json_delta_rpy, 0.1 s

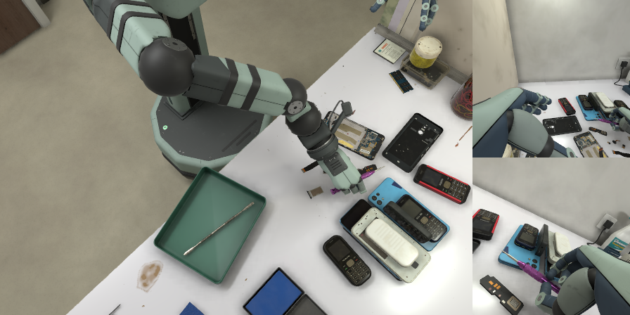R 673 -90 34, 32 28 -91, 90 -39 20, 1, tips 15 28 90, 16 46 92, 5 37 57, -9 35 50. L 532 155 240, 19 -73 -66, -97 -26 1, 81, tips 13 10 103, 18 -89 104, 3 -89 105, -11 -90 102. Camera 725 -434 803, -34 25 -91, 70 71 -7

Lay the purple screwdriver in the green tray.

{"right": {"position": {"x": 0.0, "y": 0.8, "z": 1.8}, "grip": 0.00}}
